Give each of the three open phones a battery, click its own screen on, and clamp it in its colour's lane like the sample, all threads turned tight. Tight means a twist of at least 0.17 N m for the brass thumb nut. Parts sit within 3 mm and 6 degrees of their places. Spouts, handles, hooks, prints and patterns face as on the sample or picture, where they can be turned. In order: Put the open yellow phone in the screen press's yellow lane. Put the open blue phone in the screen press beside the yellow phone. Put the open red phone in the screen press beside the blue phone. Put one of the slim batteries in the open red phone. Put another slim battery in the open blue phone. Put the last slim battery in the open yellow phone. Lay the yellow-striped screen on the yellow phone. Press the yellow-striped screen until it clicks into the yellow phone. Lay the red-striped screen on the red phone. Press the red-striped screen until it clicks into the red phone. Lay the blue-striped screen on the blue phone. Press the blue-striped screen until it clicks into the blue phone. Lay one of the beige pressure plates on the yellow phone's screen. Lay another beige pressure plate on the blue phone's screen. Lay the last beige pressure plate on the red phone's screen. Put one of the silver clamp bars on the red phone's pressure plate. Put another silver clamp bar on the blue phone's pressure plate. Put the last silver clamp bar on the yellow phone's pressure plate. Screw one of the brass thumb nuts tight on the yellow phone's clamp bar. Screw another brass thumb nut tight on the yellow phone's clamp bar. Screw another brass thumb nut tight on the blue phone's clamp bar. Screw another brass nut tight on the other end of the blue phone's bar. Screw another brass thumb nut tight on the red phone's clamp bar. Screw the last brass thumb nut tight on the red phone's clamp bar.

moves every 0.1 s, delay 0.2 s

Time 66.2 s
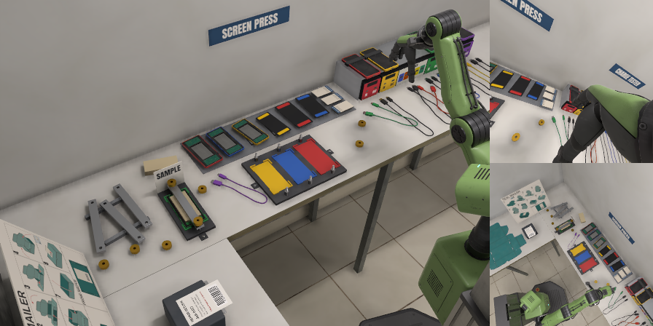C545 R617711558500600500474500597096t515488623i521606624m504606625r487607622e650717495

hold
R500498500
R500495500e500495500
R500489499e499491502
R500484501e500485501
R500480500e500478498
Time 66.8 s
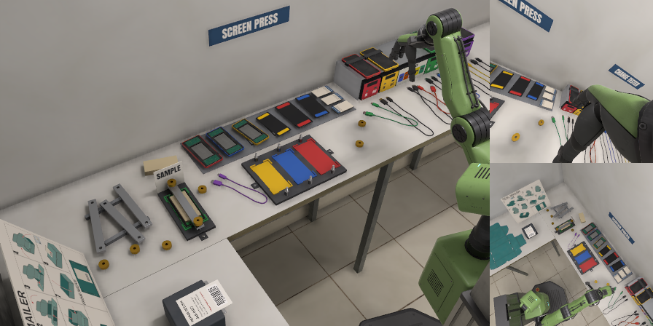C545 R617710558500600500474500597096t515488623i521606624m504606625r487607622e651716495

R499475500e502472493
R499473500e502470492
R499475500e501474496
R499476501e501477498
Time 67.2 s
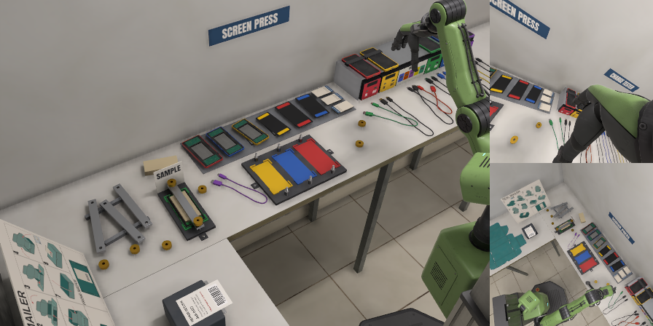C545 R617699558500600501475499597096t515488623i521606624m504606625r487607622e651707494

R500477501e500478500
R500476501e500477499
R500476501e500477499
R499477501e500478500
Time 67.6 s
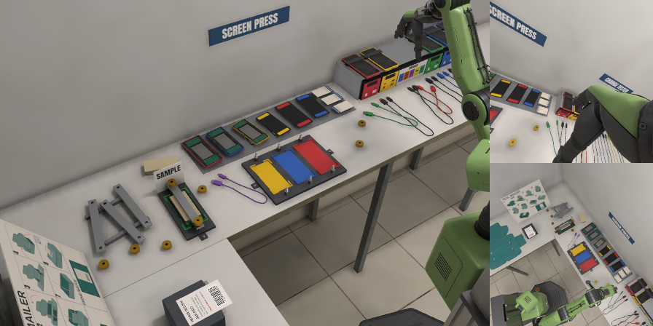C545 R617689558500600501475499597096t515488623i521606624m504606625r487607622e651696493

R499478501e500479501
R499477501e500478499
R500477500e500478499
R500476500e500478499
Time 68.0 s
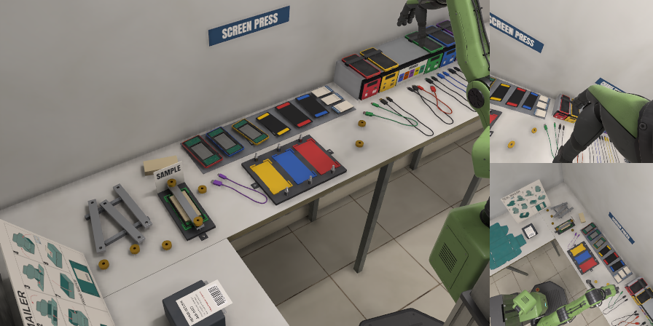C545 R617679558500600501475499597096t515488623i521606624m504606625r487607622e651686493

R499476501e500477499
R499477501e500478500
R499478500e500479500
R500477500e500478499
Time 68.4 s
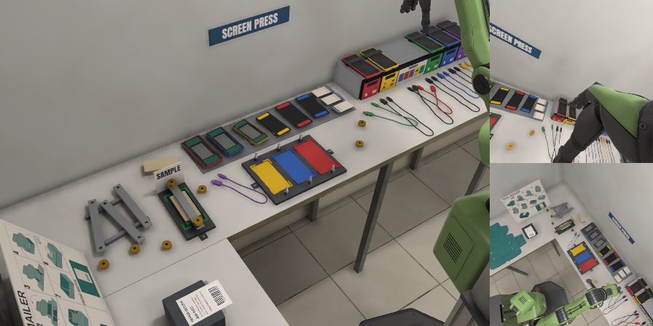C545 R617670558500600501475499597096t515488623i521606624m504606625r487607622e651675493

R500477501e500479500
R500480501e499484505
R499486501e498491509
R499492501e498495505
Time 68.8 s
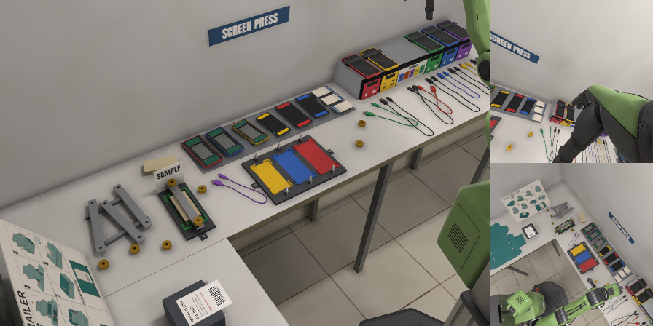C545 R617659558500600501475499597096t515488623i521606624m504606625r487607622e651666493

Re500498501
hold
hold
hold
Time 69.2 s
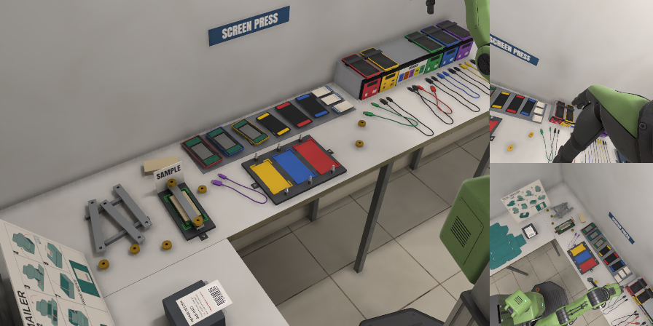C545 R617656558500600500474500597096t515488623i521606624m504606625r487607622e650663495

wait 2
Ri501500500r500489501
Ri502500500m501500500r500458494
Rm502500500r502436467
Ri502500500m502500500r503447447
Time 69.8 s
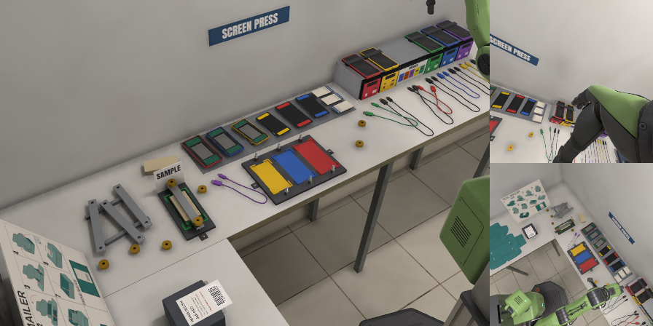C545 R617656558500600500474500597096t515488623i522605624m504606625r487601622e650663495

Rr502475456
Rr501495477
Rr500499493
Rr500500495
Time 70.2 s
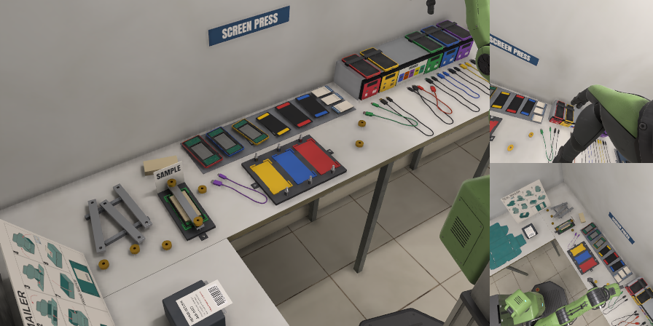C545 R617656558500600500474500597096t515488623i524605624m506606625r490540573e650663495

Rr500501496 B500500502
B501500506
B503500512
B505500518
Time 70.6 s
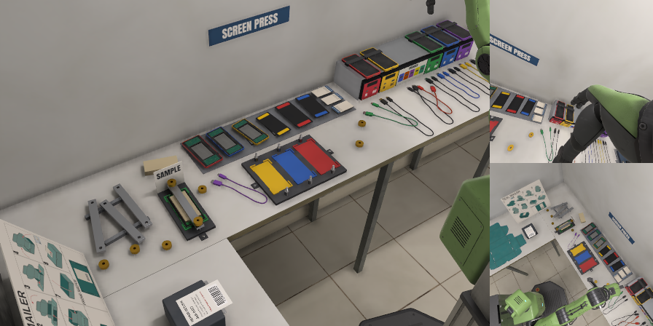C545 R616656558500600500474500597096t515488623i524605624m506606625r490540567e650663495

B506500524
R499501500 B507500530
B508500535
R499500499 B510500540
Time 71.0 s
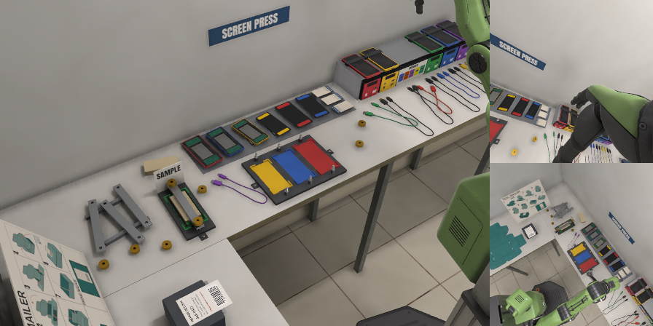C545 R609656558500600500469500595096t515488623i524605624m506606625r490540566e646663497

B511500545
B512501550
B513501555
B514501558
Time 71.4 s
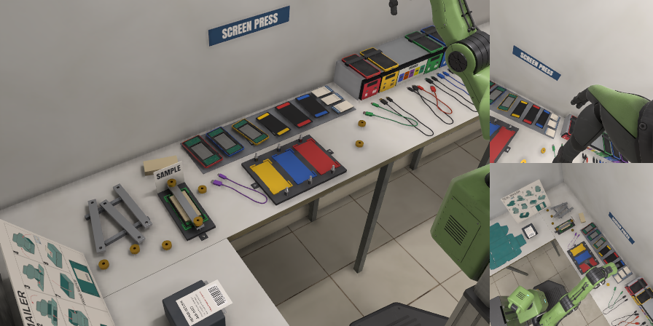C545 R587656556500600500456500590096t515488623i524605624m506606625r490540566e634663501

B515501562
B516501567
R499500499 B517501570
B518501573
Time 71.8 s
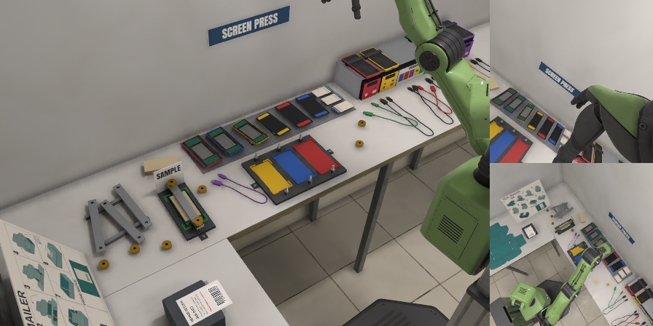C545 R559656549500600500440500580096t515488623i524605624m506606625r490540566e616663503

B518501576
B519502578
B520502581
B520502581
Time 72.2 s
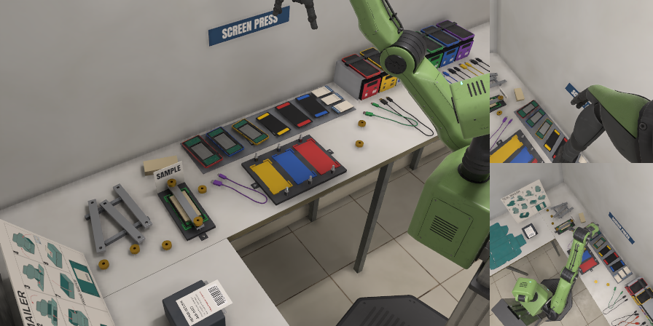C545 R527656533500600500424500565096t515488623i524605624m506606625r490540566e593663501

B520502582
R500500499 B520502583
B520502583
B520502583
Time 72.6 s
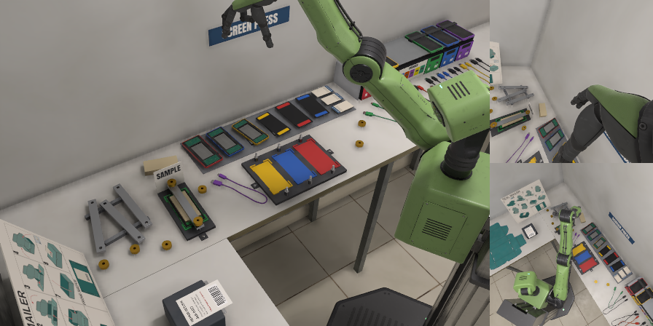C545 R497657507500600500410500543096t515488623i524605624m506606625r490540566e569663494

B520502583
B520502582
B519502580
B519502579
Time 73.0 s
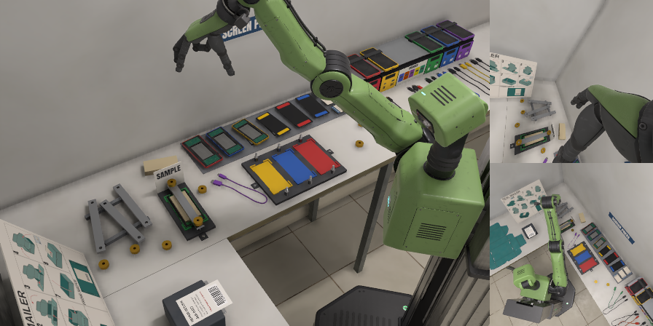C545 R476657478500600500402500522096t515488623i524605624m506606625r490540566e547663480

R501499500 B519502578
B518502575
B517502572
B516502568
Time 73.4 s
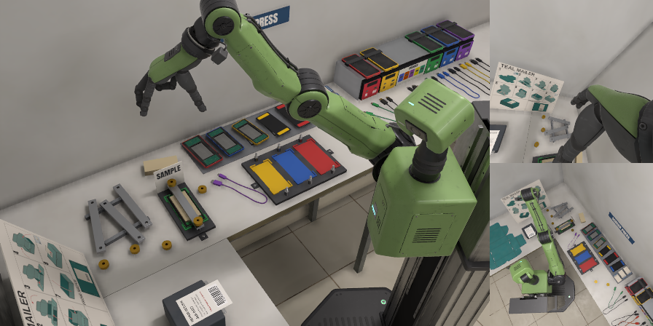C545 R461656443500600500400500497096t515488623i524605624m506606625r490540566e530663461

B516502564
B515502561
B514502557
B512502553
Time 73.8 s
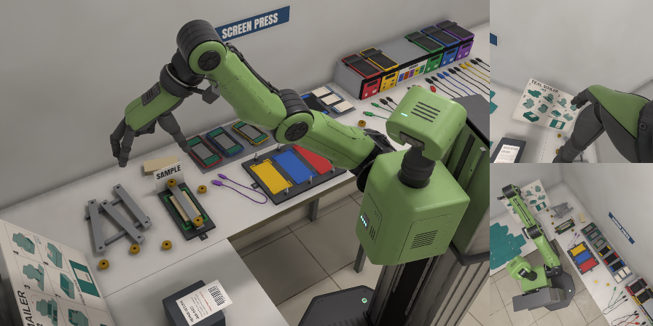C545 R456656406500600500404500473096t515488623i524605624m506606625r490540566e519663442

R501499501 B511502548
B510502544
B509501538
B508501533
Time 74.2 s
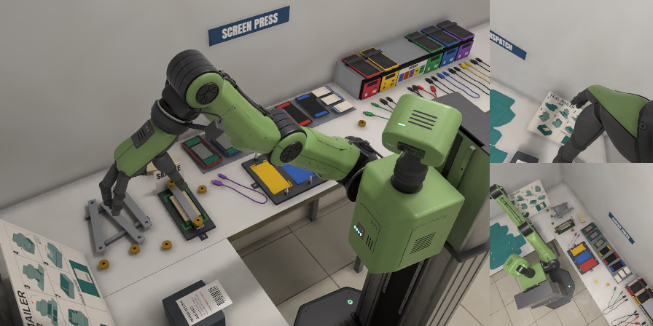C545 R457656381500600500409500458096t515488623i524605624m506606625r490540566e514663427

R500500501 B507501529
B505501524
B503501517
R500500502 B502501512
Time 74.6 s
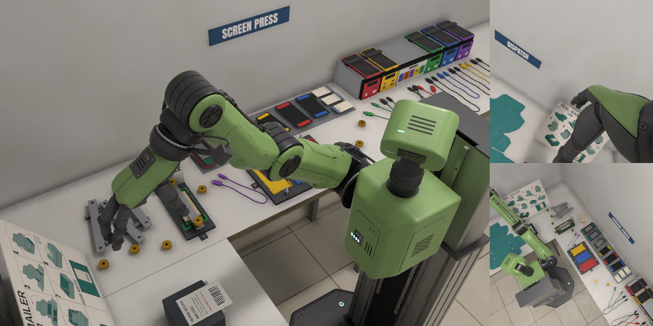C545 R460656367500600500413500450096t515488623i524605624m506606625r490540566e512663416

R500499502 B501501507
B497501503
B489501501
B480501503
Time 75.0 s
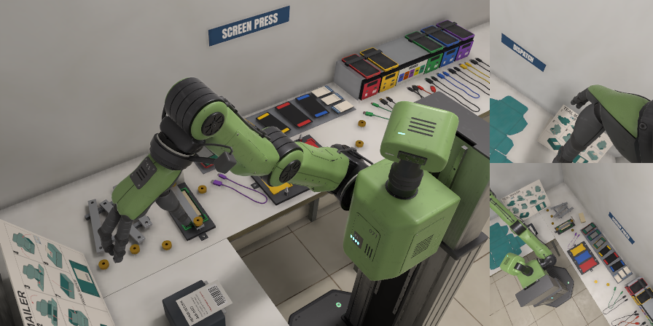C545 R461656362500600500415500447096t515488623i524605624m506606625r490540566e511663413

B470501508
B461500512
B454500512
B447499511
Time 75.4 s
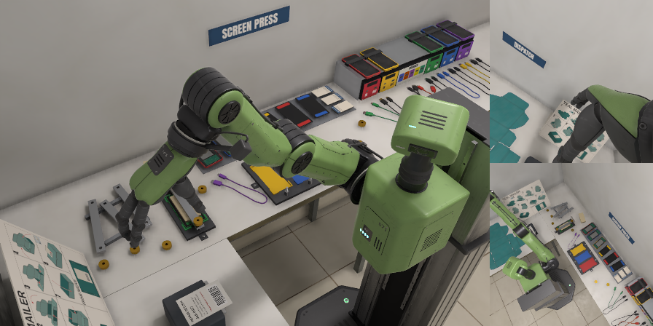C545 R466657369500600500414500449096t515488623i524605624m506606625r490540566e518663419

B442499510
B437499509
B434498507
B432498507
